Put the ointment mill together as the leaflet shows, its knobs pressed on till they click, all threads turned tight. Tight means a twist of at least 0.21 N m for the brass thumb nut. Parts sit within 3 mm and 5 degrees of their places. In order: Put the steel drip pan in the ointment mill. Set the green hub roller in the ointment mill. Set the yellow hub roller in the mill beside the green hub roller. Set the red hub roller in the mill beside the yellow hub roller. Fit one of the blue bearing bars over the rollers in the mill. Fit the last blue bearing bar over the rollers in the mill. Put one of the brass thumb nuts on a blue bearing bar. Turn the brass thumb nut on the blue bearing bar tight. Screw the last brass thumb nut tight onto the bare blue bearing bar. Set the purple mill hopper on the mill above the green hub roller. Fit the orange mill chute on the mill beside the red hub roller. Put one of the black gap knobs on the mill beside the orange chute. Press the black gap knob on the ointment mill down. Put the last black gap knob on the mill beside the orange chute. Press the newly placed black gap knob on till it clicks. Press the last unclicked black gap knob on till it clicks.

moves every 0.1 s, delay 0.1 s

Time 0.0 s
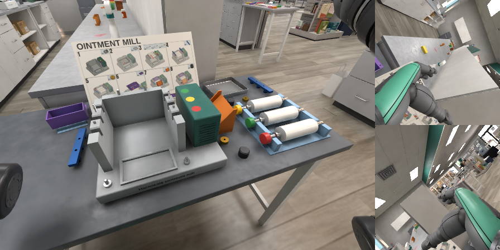C542 R536492328434490575574473562096t515488623i521606624m504606625r487607622l472604602e585581264 L444489355550494587583473451096t515512623i521394624m504394625r487393622l472396602e412564282 E503530

hold
R500496499e490502501 L500496499e509501502
R500488497501500500500e473502500 L500488497501500500500e524499504
R500479497e460496498 L499478497e535493503
R500472497e457488497 L499472497e539485502
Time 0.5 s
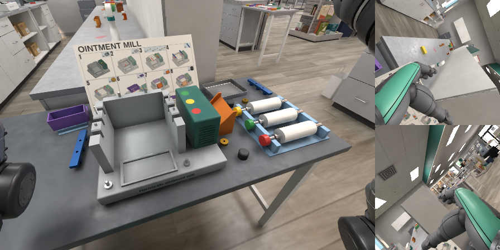C541 R536492329434489574574472561096t515488623i521606624m504606625r487607622l472604602e576584266 L444489356550493586583474450096t515512623i521394624m504394625r487393622l472396602e420567285 E503530

R499471497e461482496 L499470498e538480501
R499475499e468482494 L499475499e532480498
R500479501e473482491 L500479501e527482495
R500480502e475482490 L500481502e526482494
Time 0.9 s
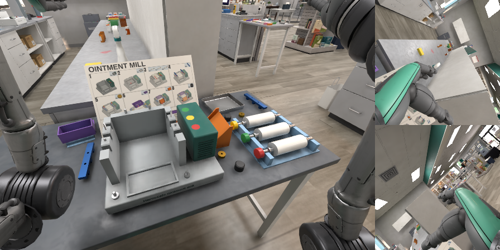C538 R537492334434489574574472561096t515488623i521606624m504606625r487607622l472604602e563588270 L444489361550493586583474450096t515512623i521394624m504394625r487393622l472396602e433570290 E503530

R500480502e473481490 L499481502e529481494
R500484502e472483487 L499485502e531483492
R500492502499500500500e472489486 L500492502e531489491
Re480496490 L500499502499499499500e523496495
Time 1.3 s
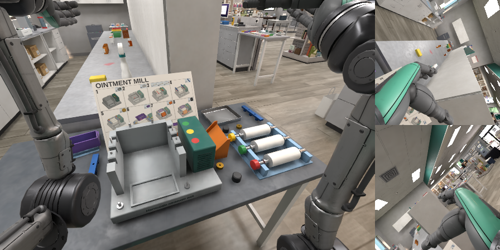C536 R537496339434489574574472561096t515488623i521606624m504606625r487607622l472604602e552592269 L444493365550493586583474450096t515512623i521394624m504394625r487393622l472396602e446574291 E503530

Le511500499
hold
hold
hold
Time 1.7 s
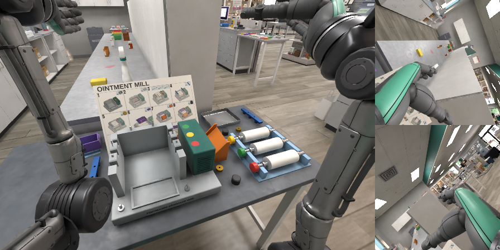C536 R537497339434490575574473562096t515488623i521606624m504606625r487607622l472604602e550592268 L444495366550494587583473451096t515512623i521394624m504394625r487393622l472396602e449574290 E503530

B501498505
R500499499 L500499499 B503492517
B506484535
B508477551
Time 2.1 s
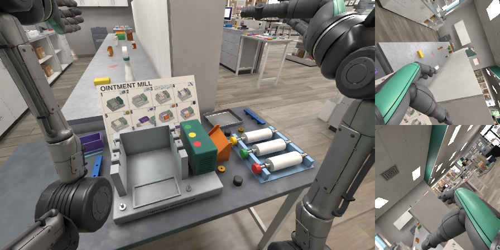C536 R537497339434490575574473562096t515488623i521606624m504606625r487607622l472604602e551592269 L444494366549494587583473451096t515512623i521394624m504394625r487393622l472396602e449574291 E503530

B511471563
B513468570
B513467572
B512470569
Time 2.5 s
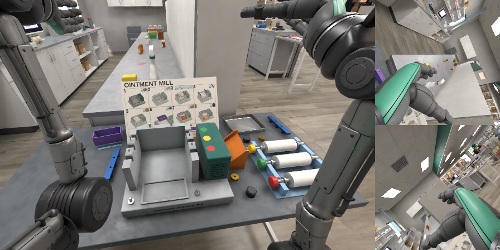C536 R537497339434490575574473562096t515488623i521606624m504606625r487607622l472604602e549592268 L444494366550494587583473451096t515512623i521394624m504394625r487393622l472396602e448574290 E503530

B510474560
B508480547
B505486530
B502494513
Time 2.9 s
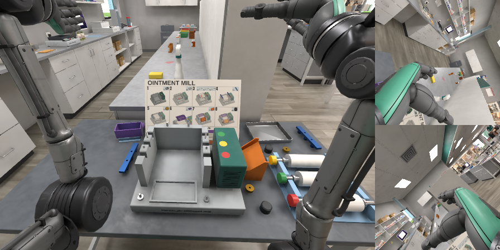C536 R537497339434490575574473562096t515488623i521606624m504606625r487607622l472604602e549592268 L444494366550494587583473451096t515512623i521394624m504394625r487393622l472396602e448574290 E503530

hold
hold
hold
hold
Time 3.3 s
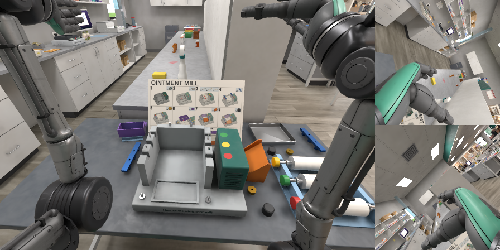C536 R537497339434490575574473562096t515488623i521606624m504606625r487607622l472604602e550592268 L444494366550494587583473451096t515512623i521394624m504394625r487393622l472396602e449574290 E503530

hold
hold
Rr500498500
Ri501500500m501500500r500475500l501490505
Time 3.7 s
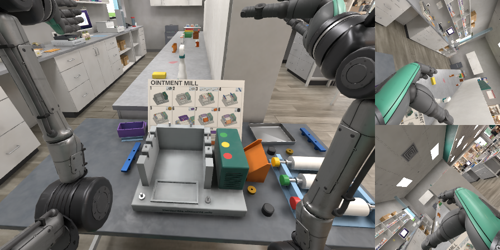C536 R537497339434490575574473562096t515488623i521606624m504606625r487606622l472604602e550592268 L444494366550494587583473451096t515512623i521394624m504394625r487393622l472396602e448574290 E503530

Ri502500500m502500500r501445484l504460505
Ri502500500r502441459l507438483
Rr502462446l506448457
Rr501488462l503476456
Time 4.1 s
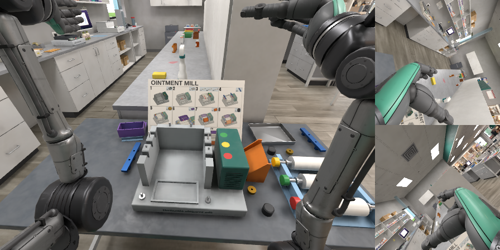C536 R537497339434490575574473562096t515488623i523606624m506606625r489540575l479538576e550592268 L444494366550494587583473451096t515512623i521394624m504394625r487393622l472396602e448574290 E503530

Rr501499484l500498475
Rl500501491
R502502501500500499500i500498501r500500499l500501496 L499502499501501502500
R508513506498500495500t500506502i500495502m500497501r500500498l501500497e529505495 L494509494503505510500e473515491
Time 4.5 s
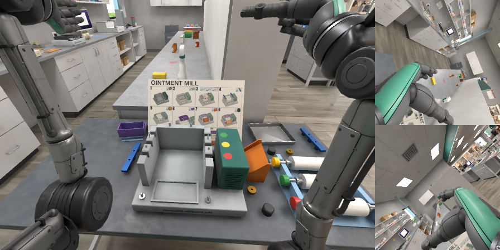C536 R537497340434490575574473562096t515488623i523605624m506606625r490540567l478539561e550592268 L444495366550494586583474450096t515512623i521394624m504394625r487393622l472396602e448574290 E503530

R515524511497500491500t500503501i500496501m500497500r500500499e554507489 L488518488504509518500e448524481
R520531514496500488500t500508502i500495501m500496500e566506482 L486523484505512523500e439528472
R521531514496499487500t500524504i500488502m500487500r500500498l500500498e556504479 L486524483506513525500e450526468
R521532514496499487500t500503500i501499500m500497500r500500501l500500501e542503479 L486524483507514525500e460523466
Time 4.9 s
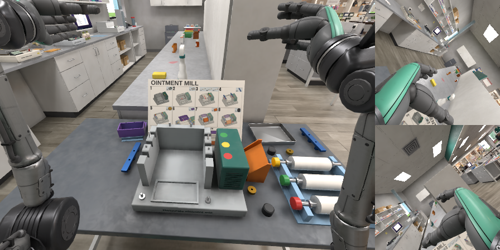C536 R544509345433504574569465563085t515498626i523597626m506600626r490540565l479539559e572595262 L439504360562504578578501438096t515512623i521394624m504394625r487393622l472396602e428584281 E503530

R522533514496499487500t500504500i500499500m500498500r500501500l500501500 L485524484507514525500
R521534515496500487500t501519499i500491500m500491500r500501498l500501499 L485524485506513525500
R521533515496500486500t500497499i500499499m500496500r500500501l500500501 L486524484506513525500
R521533515496500486500t500494498i500501498r500499501l500499501 L487524484507513525500
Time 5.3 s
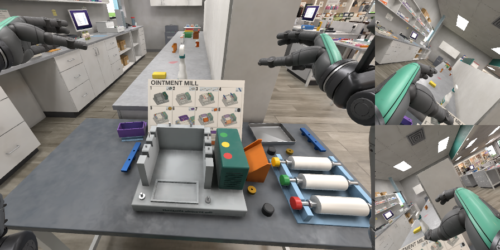C536 R553524350435521573561456566063t516513627i523590627m506591626r490541564l479540558e585595253 L433514354572521567559532426096t515512623i521394624m504394625r487393622l472396602e414590267 E503530

R521533515496500487500t500494499i500503499m500497499l500499501 L486524484507514525500
R521534515495500487500t501521499i499490501m500486498r500500498l500500498 L486524484506514525500
R521534516495500487500t500500499i500495500m500496500r500501500l501500500 L486524484506513525500
R521534516496500486500t499497499r500500501 L487524484507513525500
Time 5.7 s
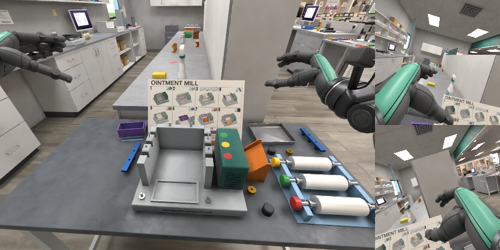C536 R562538357440537571552450570055t516515625i523587626m506583625r490540565l479539559e594592247 L427525347572540556530555422096t515512623i521394624m504394625r487393622l472396602e404592256 E503530

R520534515496500487500t499498499i501498499m501500500r500500501l501500500 L487524485507513525500
R520533515496500487500t500499500i500498500m500499500l500500501 L487524485506514525500
R520533515496499487500t500501500m500497500 L487524484506513525500
R520533515496499486500t500503500i500498500l499500500 L487524484506513525500
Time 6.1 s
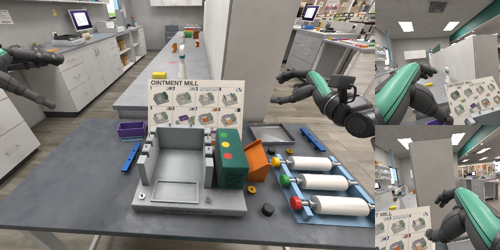C536 R570552363448552568541446573062t515509625i523586626m506585625r490540566l479539560e601588243 L421536340564559548494567426096t515512623i521394624m504394625r487393622l472396602e399590250 E503530

R520534515495500486500t501515499i500493500m500493499r500500498l500500498 L487525484506513525500
R520533515496500487500t500504500i500495500m500496500r499500500l500500499 L487524484506514525500
R520534515496500487500t500507499i500495499m500494499 L487525484507513525500
R520534515496500487500t501522495i499487498m500487497r500501498l500501498 L488525484507513525500
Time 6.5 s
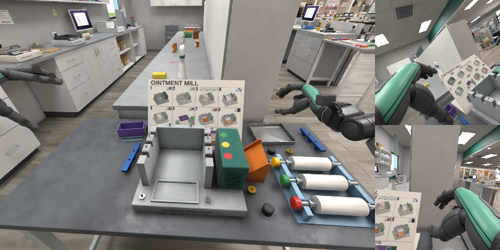C536 R579567369458565564530443577048t515517624i523580625m506579625r490540565l478539559e606584243 L415547333549575544458565437096t515512623i521394624m504394625r487393622l472396602e396589246 E503530

R520533516496500486500t500501500i500495500m500496500r500500501l500500501 L488525484506513525500
R520533515496500486500t500505499i500496500m500497500r501500500l501500500 L488525484506513525500
R520534515496500486500t499491502i501501501m500501502r500500502l501500502 L488526483506513525500
R520535515495500487500t500500501m500500501 L488526483506513525500
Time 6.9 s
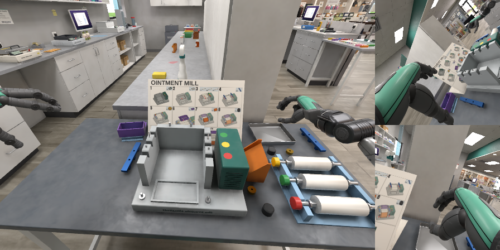C536 R587581375472575559519443580033t515525623i523573625m506573624r490540565l479539559e608580246 L409558327529584545427550453096t515512623i521394624m504394625r487393622l472396602e393588241 E503530

R519534515496500487500t500508499i500496500m500496500r500500499l500500499 L488525484506513525500
R519533515496500487500t500500501i500499500m500499500r500499500l500499500 L489523485505512523500
R519534515496500486500t501512497i499493499m500493498r500500498l500500499 L491520487504510519500
R519534516496500486500t500498501i500498501m500499501r500500501l500500501 L494512492503506511500
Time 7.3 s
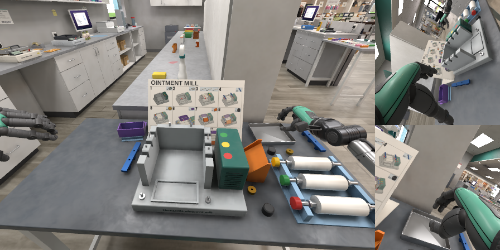C536 R596596381486583554508446584027t515528624i523570625m506570624r490540565l479539559e607578251 L404568320509587549408527470096t515512623i521394624m504394625r487393622l472396602e392588236 E503530

R518534515496500487500t500500501i500496501m500497501
R515530512497500490500t500499501i500499500m500500501r500500501
R511525508498500493500t501514497i499493498m500493498r500501498l500500498
R506514504499500496500t500499500i500498500m500498500r499500500l501500500
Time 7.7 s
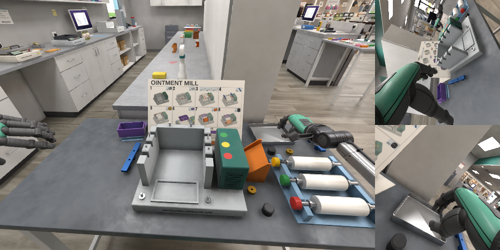C536 R603609385498586550500450586019t516532624i523565625m506566625r490540566l478539559e604577256 L403569320507586550407524472096t515512623i521394624m504394625r487393622l472396602e392588235 E503530

Rr500500501
Ri501502501l500500501
hold
hold
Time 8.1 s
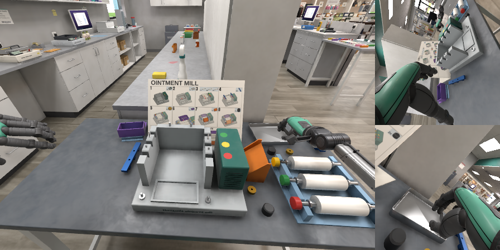C536 R603610386500587550499450587022t515528624i524565626m506566625r490540566l478539560e604577257 L403569320507586550407524472096t515512623i521394624m504394625r487393622l472396602e392588235 E503530

R500502500
R497510501
R495520501
R496526502
R498528503500501500500
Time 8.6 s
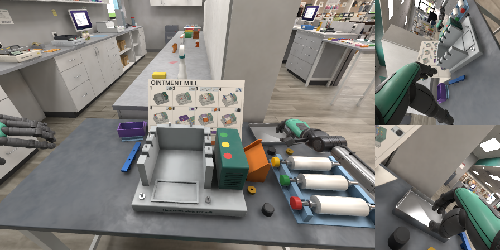C536 R602615386499587550499450587023t515528624i524565626m506566625r490540566l478539560e601579258 L403569320507586550407524472096t515512623i521394624m504394625r487393622l472396602e392588235 E503530

R500524504
R500519503
R501510501
hold
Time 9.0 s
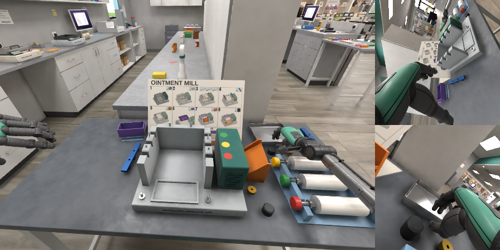C536 R602624388500586550500450586021t515530624i524565626m506566625r490540566l478539560e599580260 L403569320507586550407524472096t515512623i521394624m504394625r487393622l472396602e392588235 E503530

hold
Rt499500501i500496500m500497500
Rt499502501i500494500m500495500
Ri500494500m500495500
